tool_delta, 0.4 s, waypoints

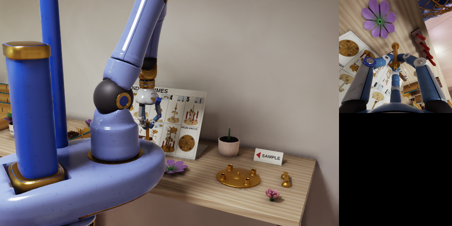R -82 424 1355, 0 100 0, -100 0 1, 8, tips 0 -12 146, 10 6 146, -10 6 146. Base. Camera 598, 0 27 96, 100 -1 0

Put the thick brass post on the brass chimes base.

R542358508500501478492t500511494i488491492m512493493
